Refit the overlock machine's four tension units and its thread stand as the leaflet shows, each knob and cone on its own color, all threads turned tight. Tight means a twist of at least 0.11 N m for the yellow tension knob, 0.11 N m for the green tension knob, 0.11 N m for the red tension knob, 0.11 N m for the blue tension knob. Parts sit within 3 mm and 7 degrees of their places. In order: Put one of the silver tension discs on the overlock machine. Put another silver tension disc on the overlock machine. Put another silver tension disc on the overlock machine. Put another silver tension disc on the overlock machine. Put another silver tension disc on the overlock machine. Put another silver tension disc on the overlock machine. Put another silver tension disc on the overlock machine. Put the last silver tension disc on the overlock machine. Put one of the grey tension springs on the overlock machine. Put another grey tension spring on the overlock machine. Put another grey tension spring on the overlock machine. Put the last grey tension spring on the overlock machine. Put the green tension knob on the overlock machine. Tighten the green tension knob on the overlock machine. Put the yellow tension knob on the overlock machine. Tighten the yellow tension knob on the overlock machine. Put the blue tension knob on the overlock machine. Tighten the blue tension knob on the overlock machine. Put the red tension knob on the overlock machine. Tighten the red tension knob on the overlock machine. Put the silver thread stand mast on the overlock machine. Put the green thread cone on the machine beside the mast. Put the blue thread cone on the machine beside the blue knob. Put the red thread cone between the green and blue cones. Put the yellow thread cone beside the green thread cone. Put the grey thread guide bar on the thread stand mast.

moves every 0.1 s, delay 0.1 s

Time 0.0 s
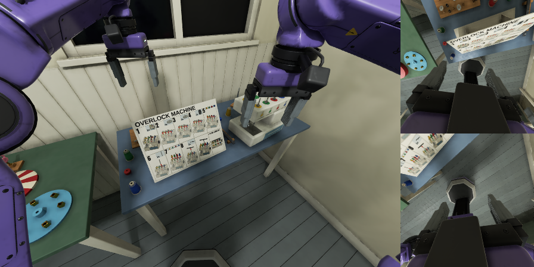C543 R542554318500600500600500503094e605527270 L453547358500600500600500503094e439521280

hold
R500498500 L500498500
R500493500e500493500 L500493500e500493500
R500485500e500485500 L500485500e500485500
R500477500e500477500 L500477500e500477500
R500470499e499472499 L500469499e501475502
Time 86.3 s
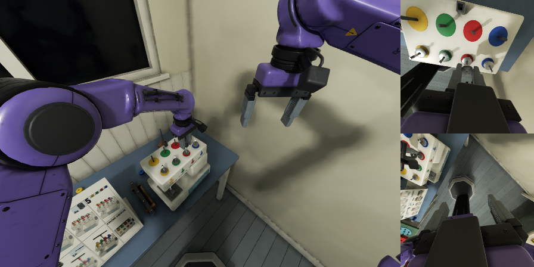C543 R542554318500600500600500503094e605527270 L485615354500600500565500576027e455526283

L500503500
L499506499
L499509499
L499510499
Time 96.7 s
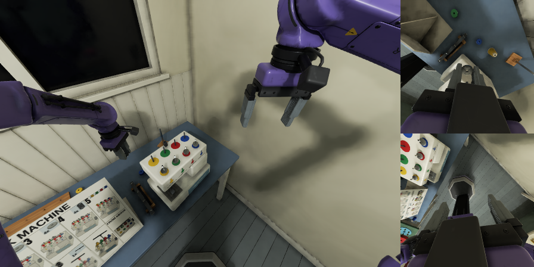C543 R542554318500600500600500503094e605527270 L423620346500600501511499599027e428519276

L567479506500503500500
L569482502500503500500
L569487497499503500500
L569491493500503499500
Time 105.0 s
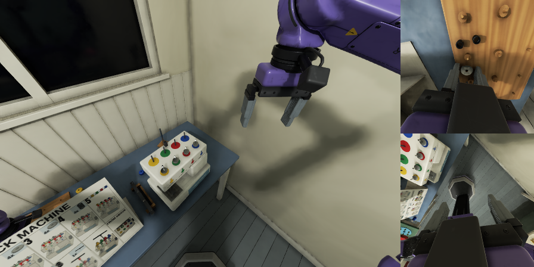C543 R542554318500600500600500503094e605527270 L324685281500600500455500589037e371566255

hold
hold
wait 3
L501487500e501489497
L503475502
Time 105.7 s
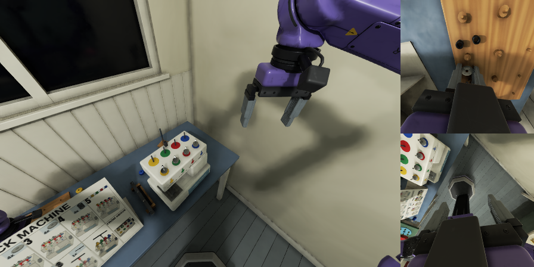C543 R542554318500600500600500503094e605527270 L324685281500600500455500589026e371565255

L514466513500502500500
L527466524500505500500
L539468536500507500500
L545469542500508500500
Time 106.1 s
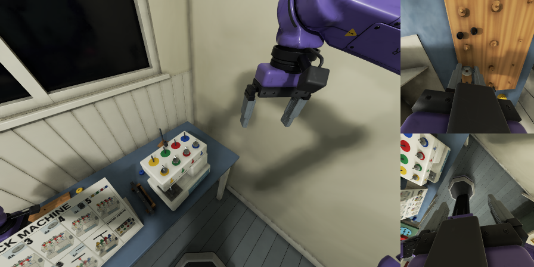C543 R542554318500600500600500503094e605527271 L329675286500600501457499590026e376554259

L547470545500508499500
L547469546500508499500
L547469546500508499500
L548468546500509500500e529474519
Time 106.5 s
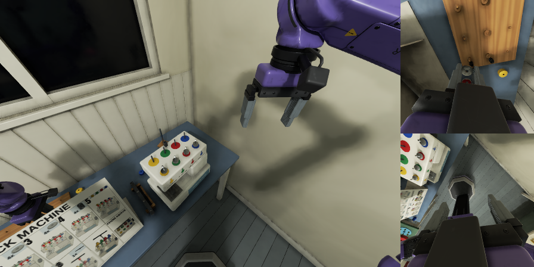C543 R542554318500600500600500503094e605527270 L344665300500600501466499594026e385543266

L549468545500509500500e529476517
L549467544500509500500e530477515
L550467542500508499500e530478513
L551467539499509499500e531479512
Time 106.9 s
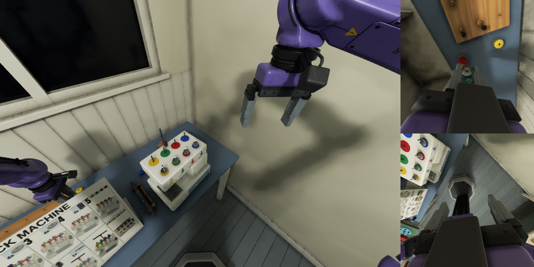C543 R542554318500600500600500503094e605527270 L360654315499600501475499597026e395534272

L553466537500509499500e532479509
L555465533500509500500e533479506
L557465530500508500500
L558465526500508500500
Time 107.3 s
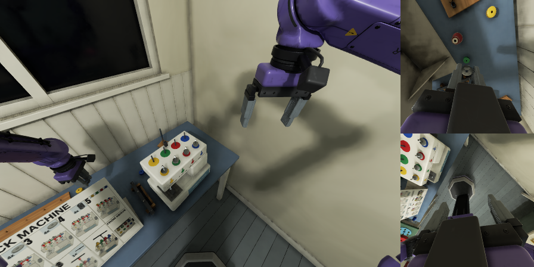C543 R542554318500600500600500503094e605527270 L377642328499600501485499599026e406527274

L560465523500508499500
L561466519500508499500
L563467515500508499500
L564469511499508500500e531483492
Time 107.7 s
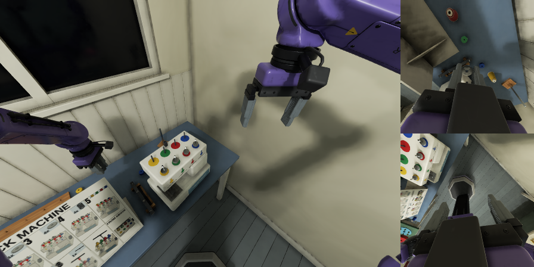C543 R542554318500600500600500503094e605527270 L397631335500600501494499600026e418520274

L566470507499508500500
L567472504500508499500
L568476499500508499500
L569478495500508499500
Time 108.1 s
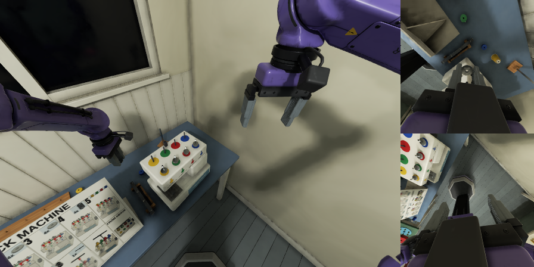C543 R542554318500600500600500503094e605527270 L419621338499600501504500600026e429515270

L570482490500507499500
L570485487500507499500
L570489484500507499500
L568492482500506499500e526494487
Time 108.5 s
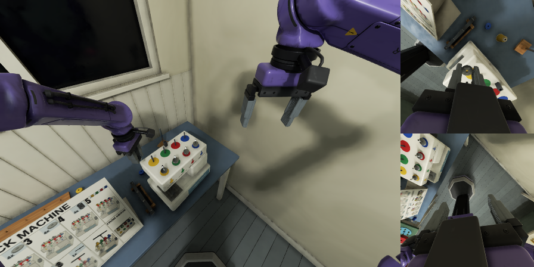C543 R542554318500600500600500503094e605527270 L442615335500600501512499599026e440512265

L559498483499505499500e522497490
L546503485499504499500e517499494
L528504491e510500498
Le504500499
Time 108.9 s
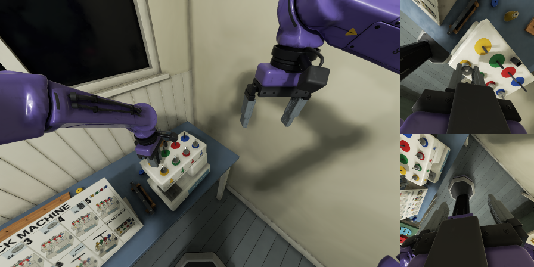C543 R541554318500600500600500503094e605527270 L461614329500600500518500598026e447511263

hold
hold
L500500500
hold
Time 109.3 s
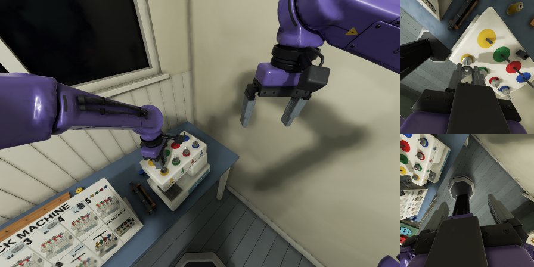C543 R542554318500600500600500503094e605527270 L463615329501600500519500598026e447511262

L500502500
L500504500
L500507500
L500508499
L500512499
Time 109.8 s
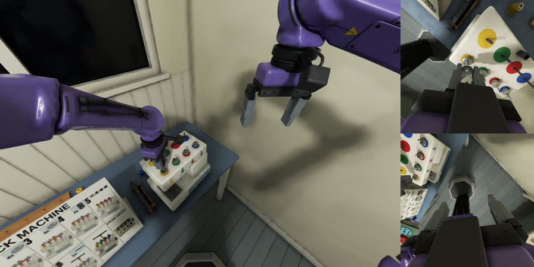C543 R542554318500600500600500503094e605527270 L463616329501600500519500598026e447511263

L500518499
L500522500
L500522500
L500517500
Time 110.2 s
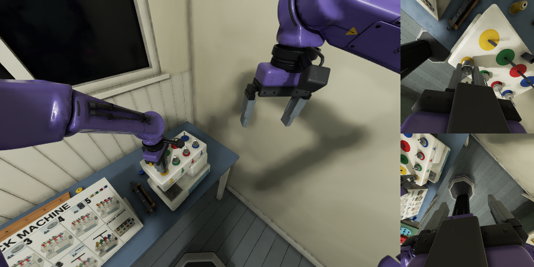C543 R542554318500600500600500503094e605527270 L463622329500600500519500598026e448513267

L500510500501500500500
hold
hold
hold
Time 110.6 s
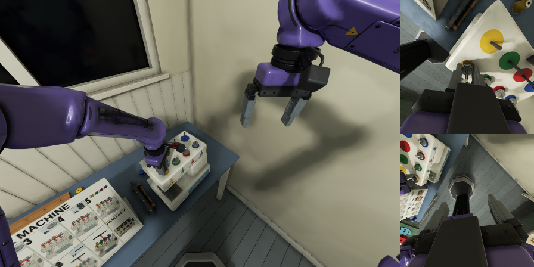C543 R542554318500600500600500503094e605527270 L463626329500600500519500598026e449514268

hold
L500500500500500500510
hold
hold
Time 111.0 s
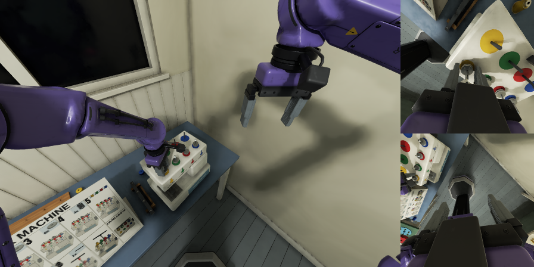C543 R542554318500600500600500503094e605527270 L463626329500600501519499598036e449514268

hold
L500492500
L500478500
L497467502500499500486
L490463504500497500500
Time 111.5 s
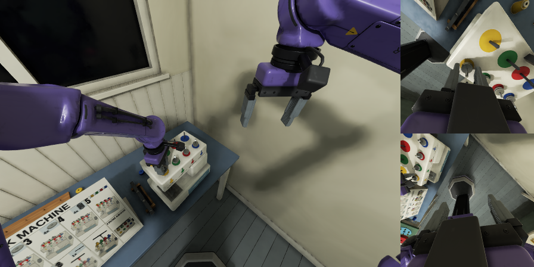C543 R542554318500600500600500503094e605527270 L463620329500600501519499598036e448512265

L476469509500493500500e486494490
L458480516499487500500e482498500
L442492520499482500500e479502509
L433501522499480500500e479506515
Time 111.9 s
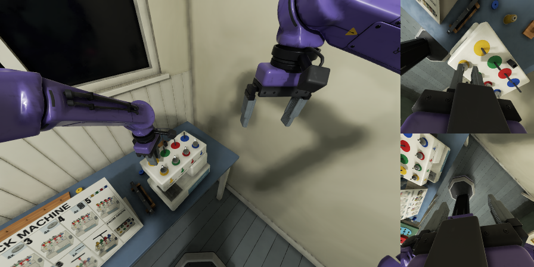C543 R542554318500600500600500503094e605527271 L452612333501600500507500600022e443511264

L430506520500479501500e479508516
L430510517500478501500
L430513513500477501500
L429515510501477501500
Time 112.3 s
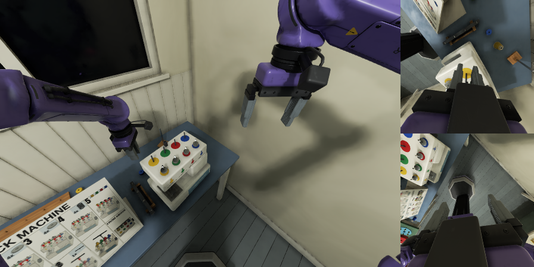C543 R542554318500600500600500503094e605527270 L429614339501600500482500598022e435514269

L429518505501477501500
L430522499500476501500
L432525492500476501500
L434527486500476501500
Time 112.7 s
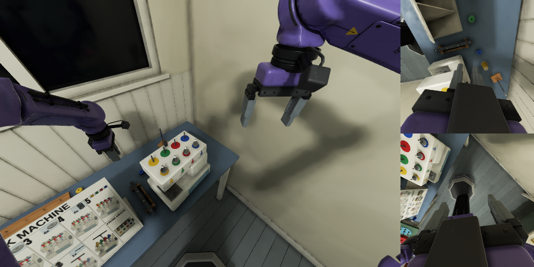C543 R542554318500600500600500503094e605527270 L406621339500600500456500590022e428518274

L436529480501476501500e471512507
L438530476501476501500
L440532472500477501500
L442533469500477500500
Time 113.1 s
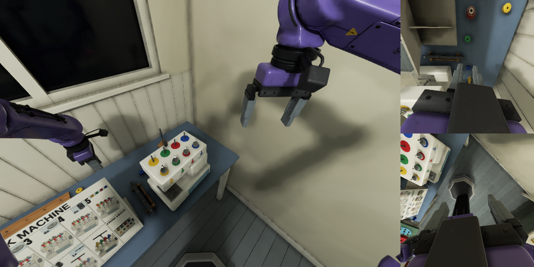C543 R542554318500600500600500503094e605527270 L385631332500600500433500575022e418522277

L444533466500477500500
L445533464500477501500
L446532462500477501500
L447531461500477501500
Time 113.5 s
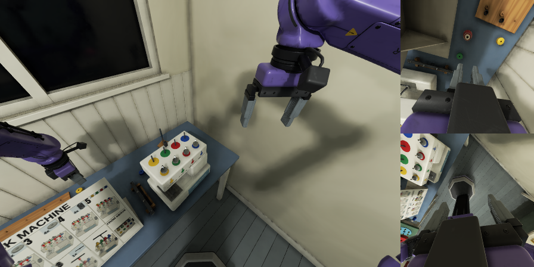C543 R542554318500600500600500503094e605527270 L367642321500600500416500555022e408528277

L448531460500477501500
L448531459500477501500
L448530458500477501500
L448529458500477501500e464527487
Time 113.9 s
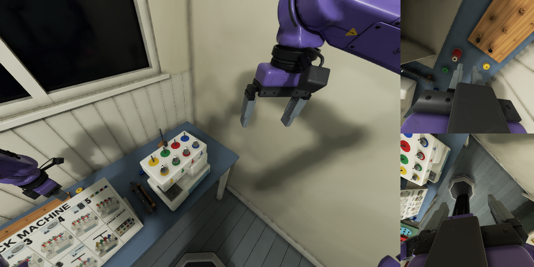C543 R542554318500600500600500503094e605527270 L349652307500600500405500530022e397536276

L448529458500477500500e465529485
L448529457500477500500
L448528457500477500500
L448527457500477501500
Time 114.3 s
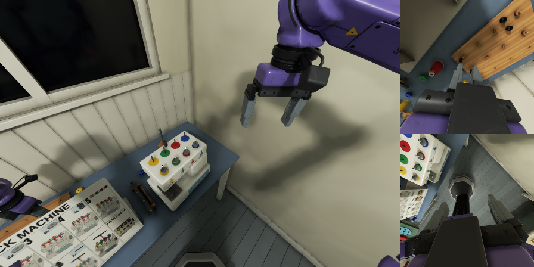C543 R542554318500600500600500503094e605527270 L332662293501600500400501504022e385546271

L448527458500477501500
L448527458500476501500
L453526462500478501500
L460524468500482501500
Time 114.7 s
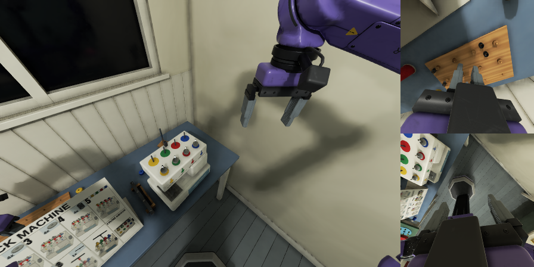C543 R542554318500600500600500503094e605527270 L315671279501600499403500477022e376561264

L472518478501488501500
hold
L494503497
L499500501500499501500
